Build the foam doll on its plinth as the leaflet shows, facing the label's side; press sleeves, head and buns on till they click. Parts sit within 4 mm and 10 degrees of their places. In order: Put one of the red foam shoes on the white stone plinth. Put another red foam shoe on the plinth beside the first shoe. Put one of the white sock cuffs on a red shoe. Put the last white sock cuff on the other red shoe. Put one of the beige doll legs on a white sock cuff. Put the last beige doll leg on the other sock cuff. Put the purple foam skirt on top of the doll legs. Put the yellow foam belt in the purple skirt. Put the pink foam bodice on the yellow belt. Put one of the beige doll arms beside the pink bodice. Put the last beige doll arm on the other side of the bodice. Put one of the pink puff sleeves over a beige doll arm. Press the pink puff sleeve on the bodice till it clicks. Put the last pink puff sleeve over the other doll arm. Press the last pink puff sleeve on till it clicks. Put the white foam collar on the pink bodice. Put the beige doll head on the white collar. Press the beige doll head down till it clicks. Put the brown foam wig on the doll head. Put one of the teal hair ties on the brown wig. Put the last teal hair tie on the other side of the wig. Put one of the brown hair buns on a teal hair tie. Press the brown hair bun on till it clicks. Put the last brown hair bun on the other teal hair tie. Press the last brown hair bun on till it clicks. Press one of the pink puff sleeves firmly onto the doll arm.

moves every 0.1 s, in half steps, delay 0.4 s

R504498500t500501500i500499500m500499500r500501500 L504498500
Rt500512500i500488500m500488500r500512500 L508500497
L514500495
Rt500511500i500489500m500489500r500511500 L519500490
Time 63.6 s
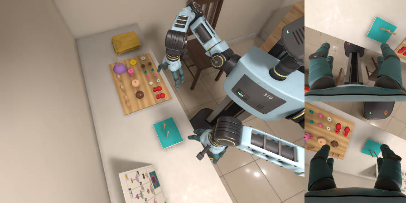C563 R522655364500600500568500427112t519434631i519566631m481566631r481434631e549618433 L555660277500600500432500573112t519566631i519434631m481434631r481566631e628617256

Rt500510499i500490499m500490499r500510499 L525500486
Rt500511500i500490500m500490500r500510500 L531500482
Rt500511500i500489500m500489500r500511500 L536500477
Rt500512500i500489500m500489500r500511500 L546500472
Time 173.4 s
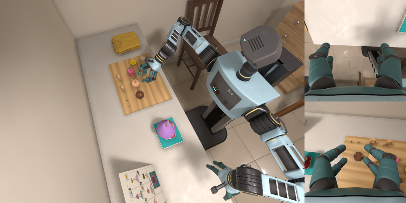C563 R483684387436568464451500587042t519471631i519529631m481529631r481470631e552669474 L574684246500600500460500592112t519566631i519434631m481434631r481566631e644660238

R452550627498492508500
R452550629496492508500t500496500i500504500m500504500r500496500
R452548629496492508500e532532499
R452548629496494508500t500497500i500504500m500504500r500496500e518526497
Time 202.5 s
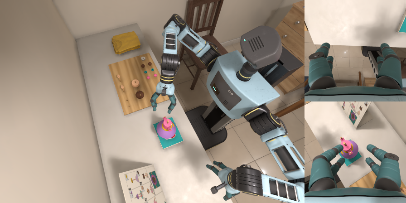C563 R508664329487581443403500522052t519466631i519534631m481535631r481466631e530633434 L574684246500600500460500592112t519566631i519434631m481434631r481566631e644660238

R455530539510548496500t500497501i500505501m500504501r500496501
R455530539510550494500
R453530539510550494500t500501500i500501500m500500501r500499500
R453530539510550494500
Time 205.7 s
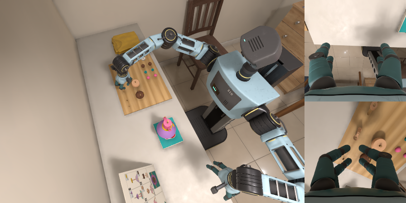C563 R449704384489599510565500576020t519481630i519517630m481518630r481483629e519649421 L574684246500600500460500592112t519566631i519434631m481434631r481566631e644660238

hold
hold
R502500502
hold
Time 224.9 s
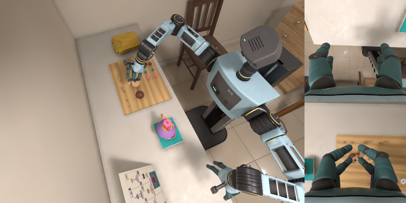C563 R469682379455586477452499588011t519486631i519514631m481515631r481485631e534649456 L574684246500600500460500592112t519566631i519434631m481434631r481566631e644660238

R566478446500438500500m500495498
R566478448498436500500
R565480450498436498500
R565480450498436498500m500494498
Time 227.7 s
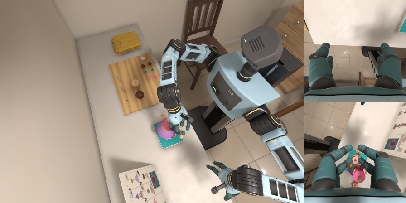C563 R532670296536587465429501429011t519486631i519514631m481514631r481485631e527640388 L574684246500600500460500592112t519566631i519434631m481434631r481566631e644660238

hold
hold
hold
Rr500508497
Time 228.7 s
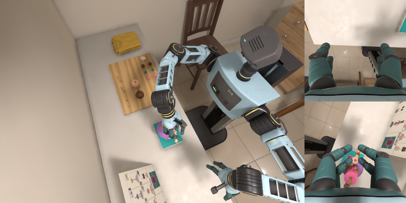C563 R528673295535587464428500430011t519486631i519514631m481514631r481486631e527642387 L574684246500600500460500592112t519566631i519434631m481434631r481566631e644660238

hold
hold
hold
hold
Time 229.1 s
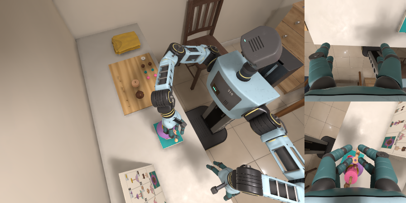C563 R528673295535587464428500430011t519486631i519514631m481514632r481486631e527642387 L574684246500600500460500592112t519566631i519434631m481434631r481566631e644660238

R492502512r500508497
R483506522
R475508529
R475508529m500492496
R483510522
R492514514
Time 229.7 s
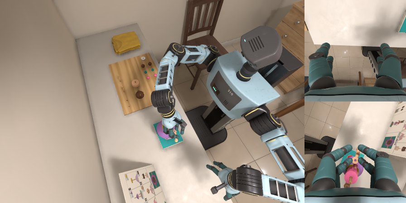C563 R527673296535587464428500430011t519486631i519514631m481514631r481486631e527642388 L574684246500600500460500592112t519566631i519434631m481434631r481566631e644660238

R498520506
R500522504m500492497
R502524504
R502522504r500509497
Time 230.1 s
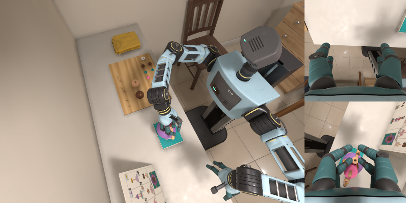C563 R524675299535587464428500430011t519486631i519514631m481514631r481486631e525643392 L574684246500600500460500592112t519566631i519434631m481434631r481566631e644660238

hold
hold
R502502502m500492498
hold
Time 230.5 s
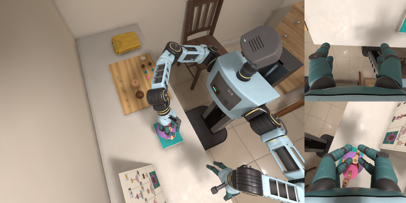C563 R524679299535587464428500430011t519486631i519514631m481514631r481486631e524645392 L574684246500600500460500592112t519566631i519434631m481434631r481566631e644660238

hold
hold
Rt500494500i500506500m500497498r500502498
Rt500492500i500508500m500501498r500499498
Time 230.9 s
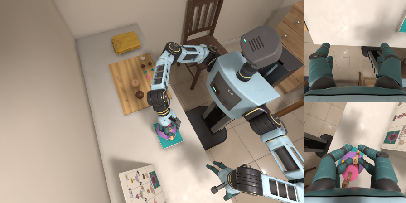C563 R524680299535587464428500430011t519486631i519514631m481514631r481486631e524645392 L574684246500600500460500592112t519566631i519434631m481434631r481566631e644660238

Rm500502498r500497498
Rm500503498r500497498
Rm500503499r500496499
Ri500501500m500505501r500495501
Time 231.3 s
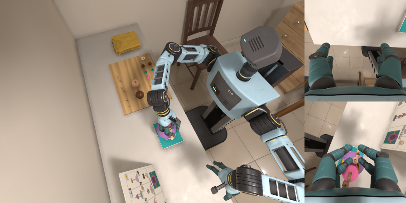C563 R524680299535587464428500430016t519483631i519516631m481515631r481485631e524645392 L574684246500600500460500592112t519566631i519434631m481434631r481566631e644660238

R500496504
R500480504r500497502
R500458504m500502501
R500424508
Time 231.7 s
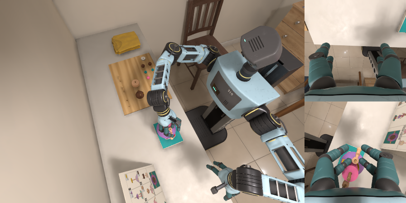C563 R524680299535587464428500430027t519478631i519521631m481518629r481482629e524645392 L574684246500600500460500592112t519566631i519434631m481434631r481566631e644660238

R495404520e522460491
R482416554
R467444591
R453474621
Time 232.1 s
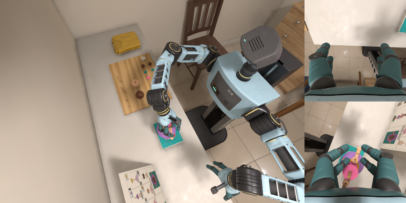C563 R524676299535587464428500430027t519478631i519522631m481521631r481478631e525643392 L574684246500600500460500592112t519566631i519434631m481434631r481566631e644660238

R446492635
R446506639500506498500e481514619
R450516637498512496500t500499500i500501500m500501500r500499500e488520626
R454530635496522494500e496528636
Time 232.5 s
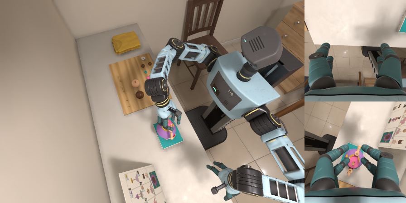C563 R520664310534587464428499430028t519478631i519522631m481522631r481478631e524639400 L574684246500600500460500592112t519566631i519434631m481434631r481566631e644660238

R460540631494532494500
R465550621492540492500i500501500m500501500r500499500
R471554609490544492500t500499500i500501500m500501500r500499500
R475554601490546492500
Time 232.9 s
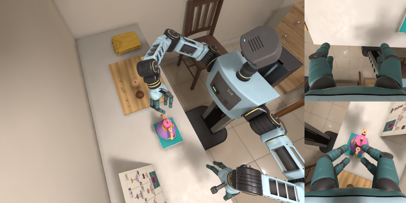C563 R512665329534586461426499433028t519478631i519522631m481522631r481478631e522642420 L574684246500600500460500592112t519566631i519434631m481434631r481566631e644660238

R477554597488548494500t500499500i500501500m500501500r500499500
R477554597488548494500
R479554597488548496500t500499500i500501500m500501500r500499500
R479554597488546496500m500501500r500499500
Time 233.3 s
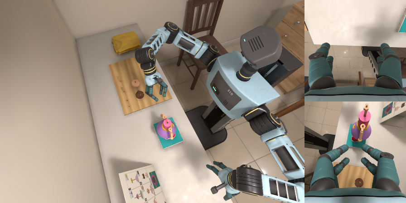C563 R506672347527582450413499451030t519477631i519523631m481523631r481477631e525650442 L574684246500600500460500592112t519566631i519434631m481434631r481566631e644660238

R479554595488546496500t500499500i500501500m500501500r500499500
R479554595488546498500i500501500m500501500r500499500
R479554595488548500500t500499500i500501500m500501500r500499500
R479554597488548500500i500501500m500501500r500499500
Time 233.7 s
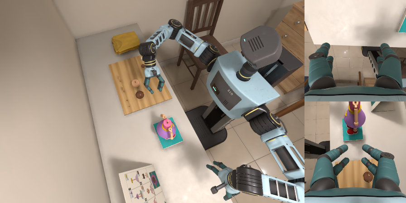C563 R502681362515578439403499476032t519476631i519524631m481524631r481476631e535659460 L574684246500600500460500592112t519566631i519434631m481434631r481566631e644660238

R479554597488548500500t500499500i500501500m500501500r500499500
R479554597488548502500i500501500m500501500r500499500e601548545
R481554596488548504500t500499500i500501500m500501500r500499500e603546539
R481554596488548504500i500501500m500501500r500499500e599546529
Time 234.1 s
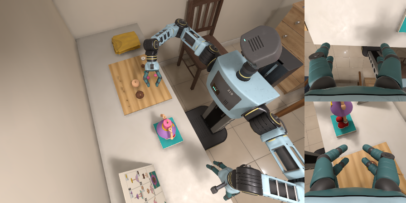C563 R497691379496572431400500505034t519475631i519525631m481525631r481475631e549667473 L574684246500600500460500592112t519566631i519434631m481434631r481566631e644660238

R483556596488546504500t500499500i500501500m500501500r500499500
R481564596488544506500i500501500m500501500r500499500
R483574596490538506500
R483584590494528504500
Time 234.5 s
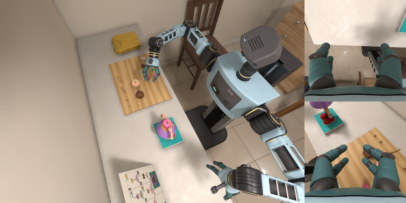C563 R493699394477567430405500531036t519474631i519526631m481526631r481474631e565675479 L574684246500600500460500592112t519566631i519434631m481434631r481566631e644660238

R486584580496520502500e544520499
R488576560
R493558544
R497536526502502500500
